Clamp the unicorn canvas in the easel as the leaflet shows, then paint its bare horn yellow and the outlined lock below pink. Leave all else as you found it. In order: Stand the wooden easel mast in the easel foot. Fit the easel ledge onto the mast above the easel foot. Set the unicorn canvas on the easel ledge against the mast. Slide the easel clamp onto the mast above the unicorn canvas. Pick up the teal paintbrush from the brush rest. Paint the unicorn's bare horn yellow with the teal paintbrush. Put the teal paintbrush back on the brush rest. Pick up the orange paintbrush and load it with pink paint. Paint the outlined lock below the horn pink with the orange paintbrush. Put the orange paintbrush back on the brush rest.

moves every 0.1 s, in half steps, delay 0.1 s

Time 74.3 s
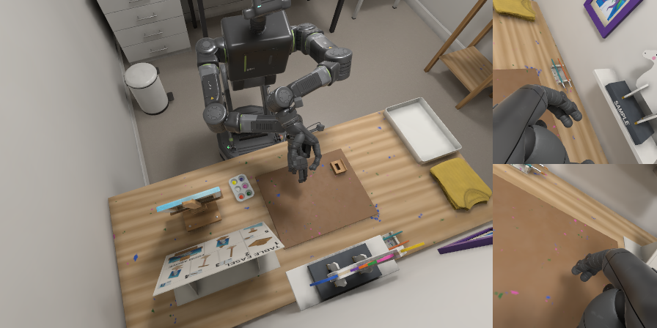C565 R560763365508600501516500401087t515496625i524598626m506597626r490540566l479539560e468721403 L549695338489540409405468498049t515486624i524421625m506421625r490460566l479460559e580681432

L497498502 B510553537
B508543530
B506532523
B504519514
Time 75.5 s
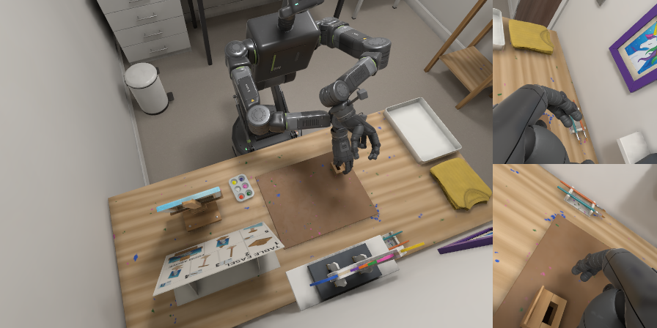C565 R600763373508600502527500404087t515496625i524598626m506597626r490540566l479539560e510721400 L593695345500539408406468487050t515486624i524421625m506421625r490460566l479460559e617681444

R505528504499498505500
R510560505497496511500t500504500i500497500m500496500
R512572509497496511500
R510558505497496507500i500497500m500496500
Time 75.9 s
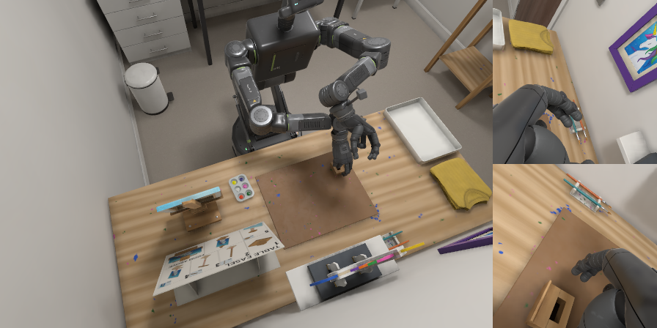C565 R601770374503600501529500404082t515498625i524596626m506595626r490540566l479539560e512724401 L593695345500540408406468487050t515486624i524421625m506421625r490460566l479460559e617681444

R505546504498498504500t500503500i500497500m500496500
R501536502t500503500
R498520501i500497500
Rt500498500i500502500
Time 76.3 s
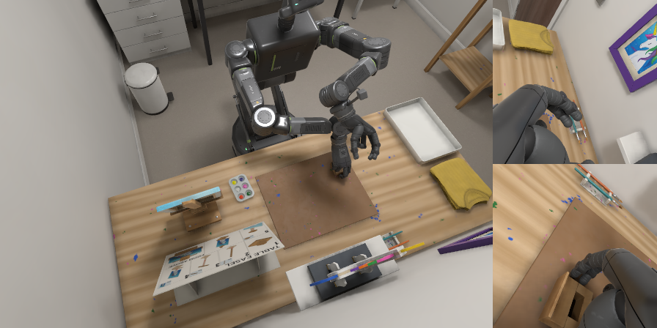C565 R602780374500600500530500405074t515502625i524592626m506590626r490540566l479539560e515728402 L593695345500540408406468487050t515486624i524421625m506421625r490460566l479460559e617681444

Rt500507500i500497500m500495499r500500499l500500499
Rt500500499i500499500m500498500r499500500l501500500
Rt500502500i500497500m500495500l501500500
Rt500503500i500497500m500495500l500500501
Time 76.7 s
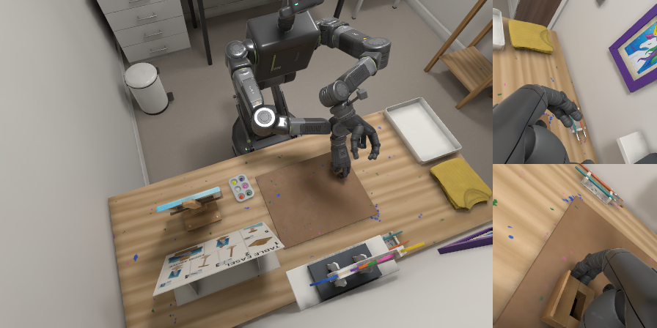C565 R602780374500600500530500405070t515505625i524591626m506587625r490540566l479539559e515728402 L593695345500540408406468487050t515486624i524421625m506421625r490460566l479460559e617681444

hold
Ri500497500m500495500
Rt500503500i500497500m500495500
Rt500503500m500495500
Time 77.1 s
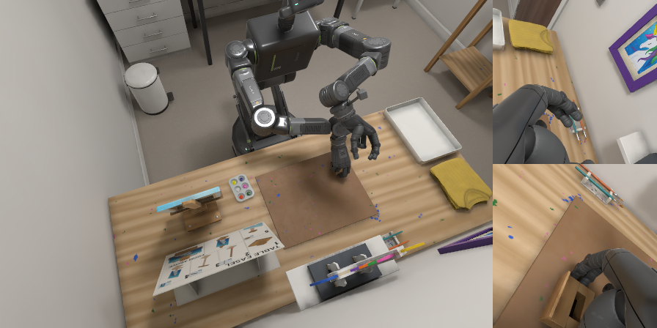C565 R602780374500600500530500405062t515508625i524587626m506581625r490540566l479539560e515728402 L593695345500540408406468487050t515486624i524421625m506421625r490460566l479460559e617681444

Rt500498500i500497500m500501500
Ri500497500
Ri500497500
Ri500496500
Rt500499500i500496500r501500500
Ri500496500
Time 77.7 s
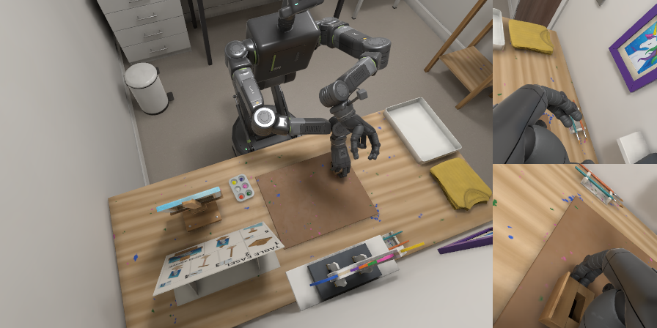C565 R602780374500600500530500405061t515506625i524582626m506582626r490540566l479539560e515728402 L593695345500540408406468487050t515486624i524421625m506421625r490460566l479460559e617681444

Ri500495500
Rt500499500i500494500
Rt500509500i500496499m500495499r500500499l500500499
Rt502528497i499490498m500487497r500500497l500500497
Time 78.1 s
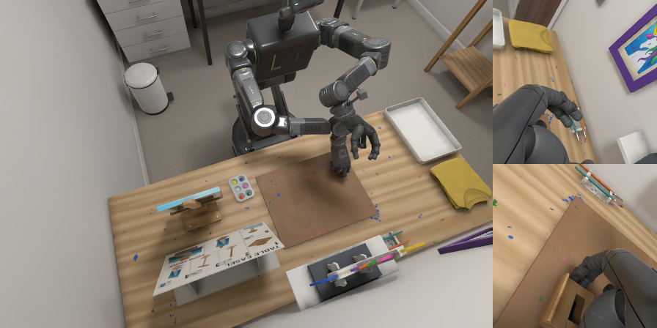C565 R602780374500600500530500405060t515504625i524577626m506582626r490540566l479539560e515728402 L593695345500540408406468487050t515486624i524421625m506421625r490460566l479460559e617681444

Rt503543492i498482496m500481495l501500497
Rt503542490i498478495m500482494r500500497
Rt504544489i498475494m499479494r500500497l501501497
Rm499478494
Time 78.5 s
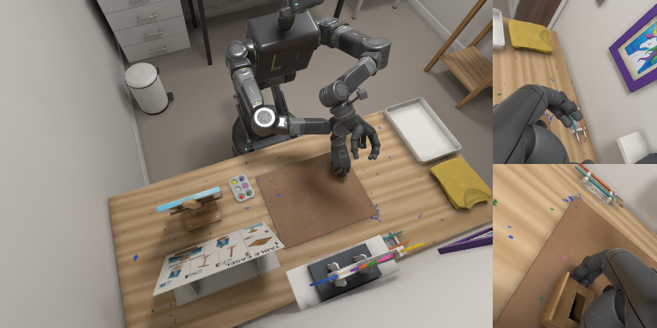C565 R602780374500600500530500405054t515509625i524578626m506578625r491540563l479539557e515728402 L593695345500540408406468487050t515486624i524421625m506421625r490460566l479460559e617681444

Rr500500497l500500498
Rt504544488r499500497l500500498
hold
R496482505r500501498l500501498 L495498503500500504500t500502500i500498500m500498500
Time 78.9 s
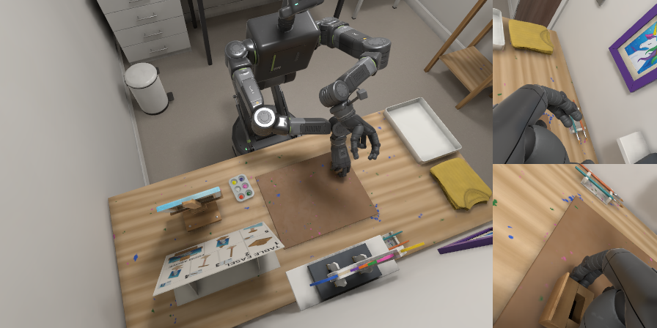C565 R602780374500600500530500405054t515509625i524577626m506577625r490540559l479540554e515728402 L593695345500540408406468487050t515486624i524421625m506421625r490460566l479460559e617681444

R492456510503498498500 L486498504501498513500
R483436518509498492500 L479498508503496520500t500503500i500497500m500497500
R468438529515496486500r499501498l500501499 L477500509504496521500
R452446536521496480500e426504482 L481500511503496524500t500504500i500497500m500497500
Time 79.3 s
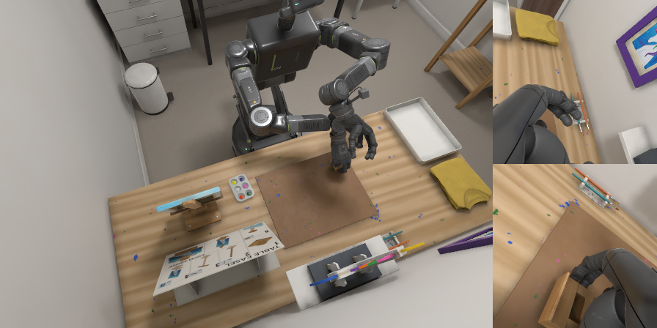C565 R600772376504600504531503405054t515509625i524577626m506577625r490541558l479541552e512725401 L590695346497540409410459485054t515488624i524418625m506418625r490460566l479460559e616682444

R442452540526494477500 L483502515502496527500t500503500m500497500
R436458537528496473500r500502499l500500499 L487504522503496531500t500504500i500496500m500495500
R433458532530496472500 L492508526504496533500t500503500
R431460525530496472500 L498510532505494535500t500504500i500496500m500496500
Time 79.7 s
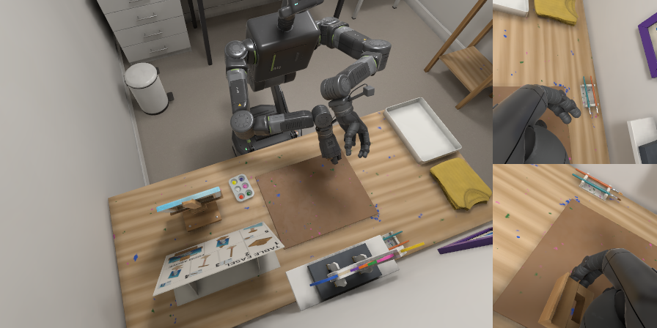C565 R589762384520596521535513407054t515509625i524577626m506577625r490542556l478542551e495727397 L587696349492541409420443481062t515492624i524415625m506414625r490460566l479460559e617683444

R433460517530496472500 L501512537504492537500t500504500i500496500m500497500
R434462510530498472500 L509514541505492539500t500504500i500496500m500496500
R435464504530500472500 L514518546505492539500t500505500i500496500m500496500
R440464501530500472500 L517522551504490537500i500497500
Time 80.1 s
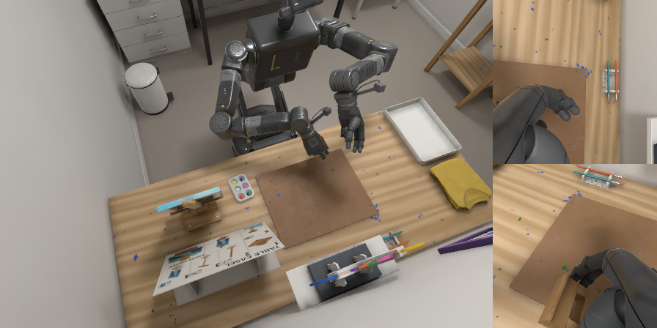C565 R576754388537584540541524412054t515509625i524577626m506577625r490543556l478542551e474730399 L587699356486541410439425475072t515496624i524410626m506409625r490460566l479460559e624686446

R445466498531502474500 L518522557504490537500m500498500
R452466494531504474500 L520522560505490539500
R456468494532504476500 L521526562505488539500
R463468492532504476500 L521528565507488538500
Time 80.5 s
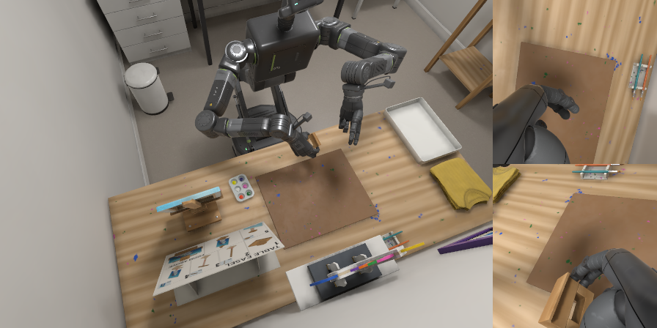C565 R565747387552565556545535418054t515509625i524577626m506577625r490543556l478542551e459734403 L591704367482539410464412469077t515499624i524407626m506407625r490460566l479460559e637692450

R473470493530504477500 L514528566508488537500
R481470493531506479500 L509530569508488537500
R489472497532506480500 L505532570508486537500
R500472500534506479500 L496530570510486536500
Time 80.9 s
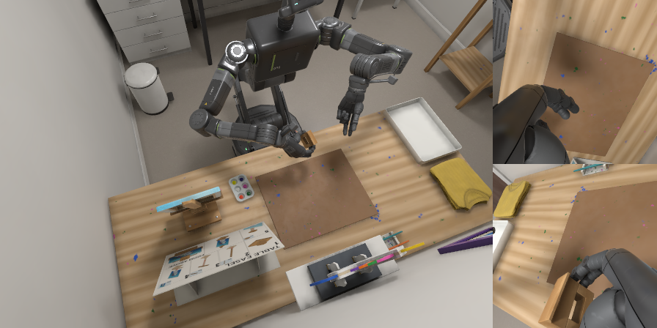C565 R560740386563542566548545425054t515509625i524577626m506577625r490543556l478542551e453737407 L593711380480538410491408463077t515499624i524407626m506407625r490460566l479460559e648701457

R509474504534506479500 L486528569513488537500
R520476506535506481500 L472530569513488537500
R532476511535506481500t505544488i497475494m499479493 L461530566513488537500
R545478517535504481500 L445528564515488536500
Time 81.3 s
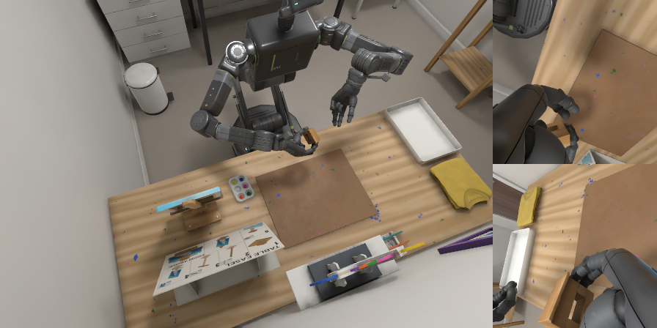C565 R563734387570516570552556435054t515509625i524577626m506577625r490543556l478542551e453741408 L589717394478540411518412456077t515499624i524407626m506407625r490460566l479460559e655709464

R555478521536504483500 L430526561515488536500
R547484520529504487500 L437518547512492528500
R526490512 L466508525
L491500508
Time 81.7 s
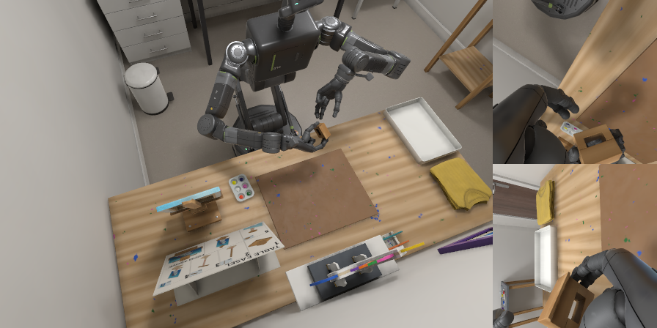C565 R573730390572493569557563447054t516509625i524577626m505577625r490543556l478542551e459746408 L577722405476543413539422451077t515499624i524407626m506407625r490460566l479460559e656715464

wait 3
L501498502
hold
R500498504 L503498501
Rt502544489m500479493
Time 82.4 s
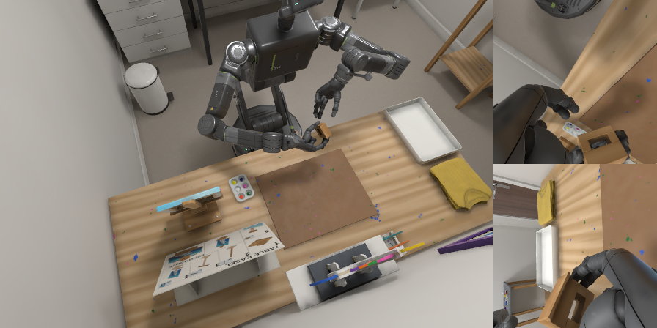C565 R573730390572493569557563447054t516509625i524577626m505577625r490543556l478542551e460746408 L577722405475543413539422450077t515499624i524407626m506407625r490460566l479460559e655715464

hold
hold
L489512474499498503500t500498500m500501500
L478524448501498506500t500490501i499504500m500504500r500500499
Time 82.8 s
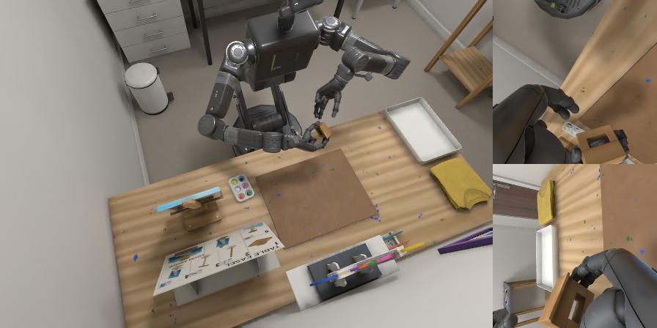C565 R573730390572493569557563447054t515509625i524577626m506577625r490543556l478542551e460746408 L577722405475543413539422451077t515499624i524407626m506407625r490460566l479460559e655715464

L476528442t500497500i500502500m500502500r499500500
L485518455t500497500i500504500m500505500
L492510479t501492500i500504500m500505500r500500499
Lt501476498i499512500m500512499r500500497l500500498
